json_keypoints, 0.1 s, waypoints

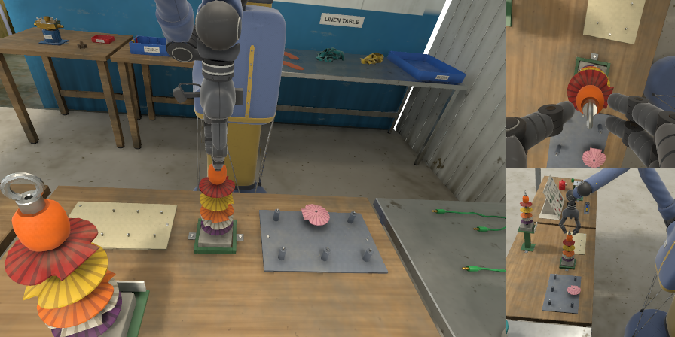R 826 -44 292, 0 0 -100, -99 -13 0, 38, tips 0 -31 177, 15 30 178, -15 29 178. Base. Camera 1361 -14 655, -80 8 -60, 4 100 9
{"arm": {"points": [825.4, -44.5, 411.8, 854.6, -40.4, 291.8, 796.7, -47.9, 291.7], "thumb": [0.0, -31.2, 176.8], "index": [15.2, 29.9, 178.2], "middle": [-15.2, 29.5, 178.1]}, "base": [0.0, 0.0, 0.000]}

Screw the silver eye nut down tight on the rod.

{"arm": {"points": [826.7, -44.7, 411.9, 850.2, -41.6, 291.8, 802.2, -47.6, 292.0], "thumb": [0.0, -26.3, 176.8], "index": [15.2, 25.0, 178.2], "middle": [-15.2, 24.5, 178.1]}, "base": [-0.3, 0.4, 0.000]}
